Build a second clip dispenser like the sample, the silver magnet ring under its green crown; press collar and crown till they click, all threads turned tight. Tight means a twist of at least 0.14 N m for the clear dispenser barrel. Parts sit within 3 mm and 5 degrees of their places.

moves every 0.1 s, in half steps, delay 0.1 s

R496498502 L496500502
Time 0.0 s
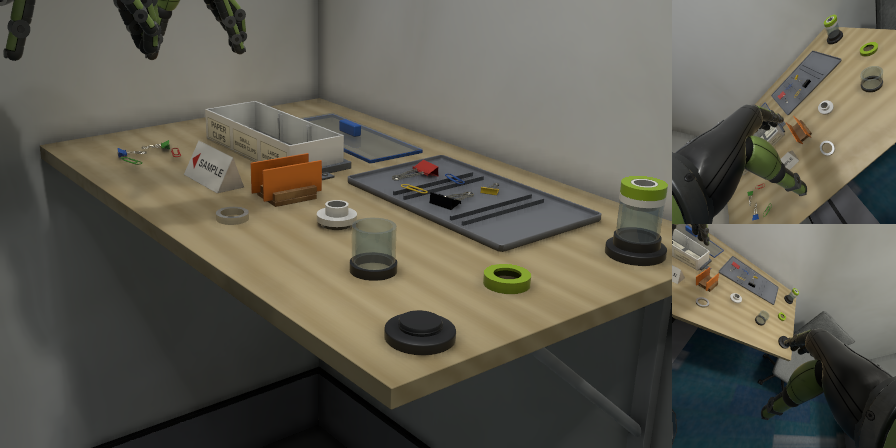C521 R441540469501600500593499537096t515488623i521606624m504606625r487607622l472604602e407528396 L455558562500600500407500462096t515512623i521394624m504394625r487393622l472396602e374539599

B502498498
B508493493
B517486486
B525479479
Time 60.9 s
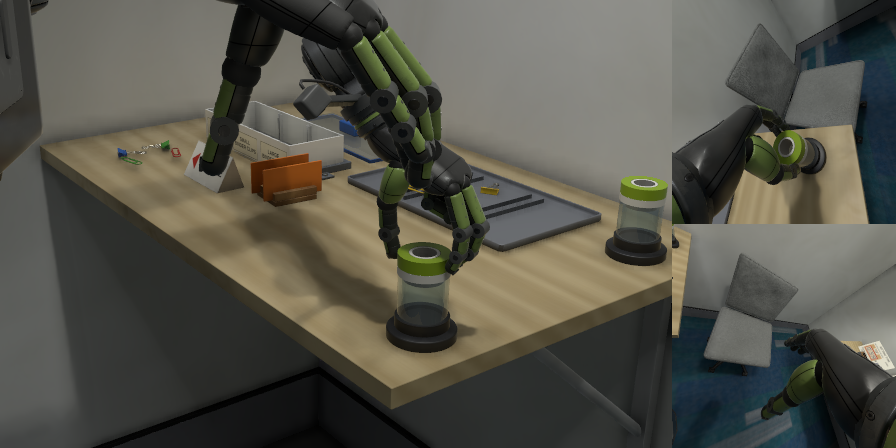C521 R497540382500600500600500497096t515488623i521606624m504606625r487607622l472604602e434528328 L524594474500600500410500544053t515488625i525419625m507419625r490457556l478459551e477521554

Lt500511499i499489500m500488500r500503503l500502505
Lt500506500i499495500m500494500r500502506
Lm500499500r500501504
L496496502t500498500m500502500
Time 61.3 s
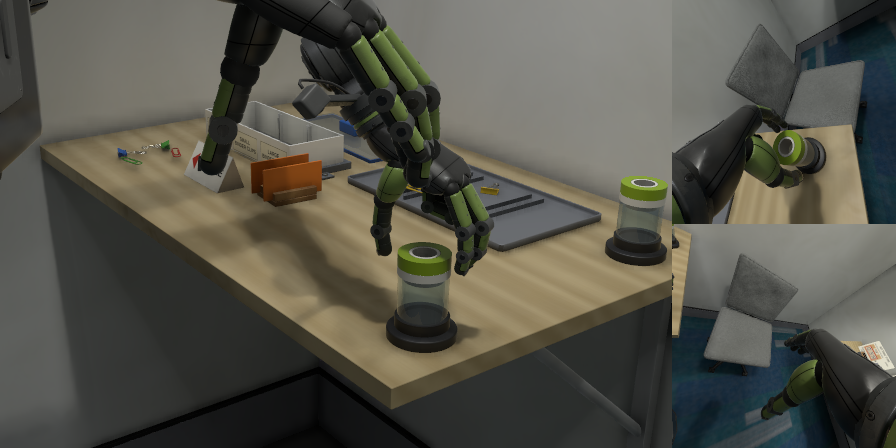C521 R497540382500600500600500497096t515488623i521606624m504606625r487607622l472604602e434528328 L523594474500600500410500544071t515497624i524411626m507410625r490460561l478461556e477521554

L486478506t500498500r500500502l501500502
L472456510
L458434515r500500502e476458524
L450422517r500500502l500500502e470450526
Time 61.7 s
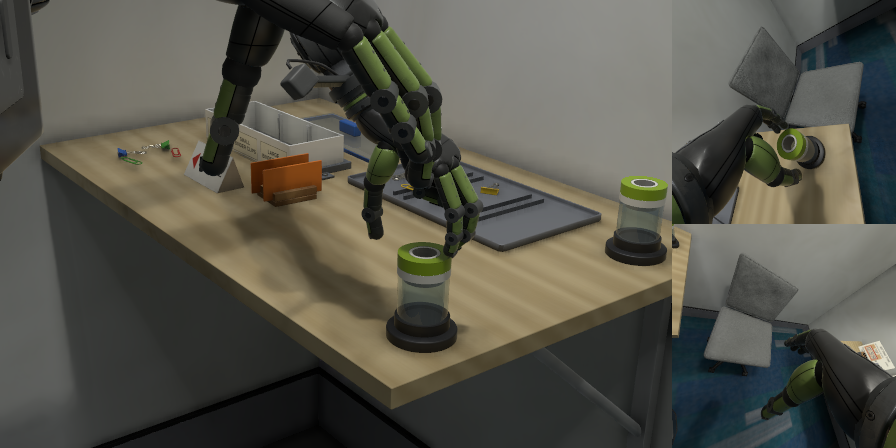C521 R497540383500600500600500498096t515488623i521606624m504606625r487607622l472604602e434528328 L518586476501600500410501544069t515495624i524411626m507411625r490460563l479461557e473516558

L448420519r500500502
L452426517r500500502l500500502
L462440513
L474458510
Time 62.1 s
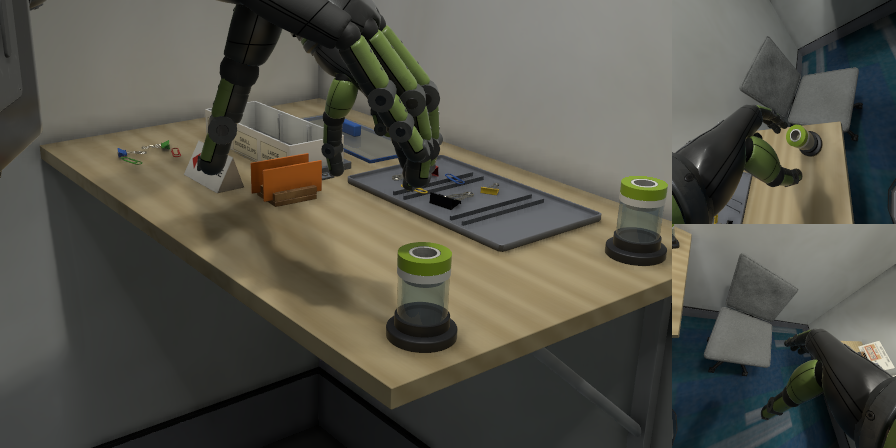C521 R496540383500600500600500497096t515488623i521606624m504606625r487607622l472604602e434528328 L508570480501600500410501544069t515495624i524411626m507411625r490460566l479461560e466508564

L486478506
L494492502
hold
hold
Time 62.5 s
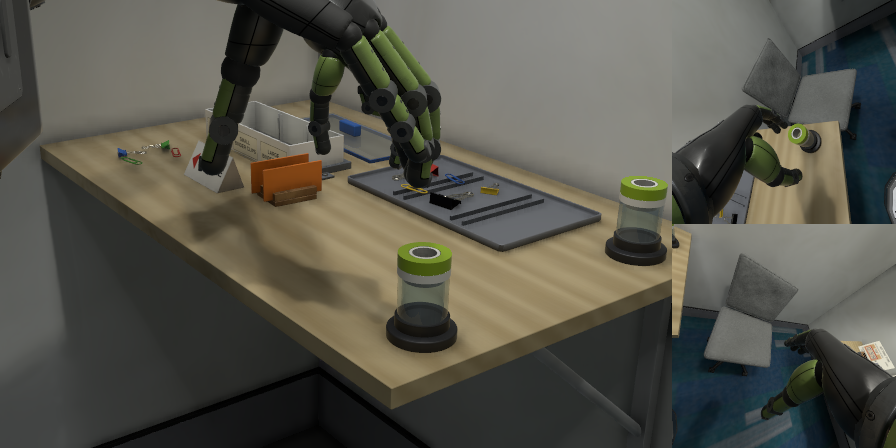C521 R497540383500600500600500497096t515488623i521606624m504606625r487607622l472604602e434528328 L507568480500600500410500544069t515495624i524411626m507411625r490460566l479461560e465507565

hold
hold
hold
hold
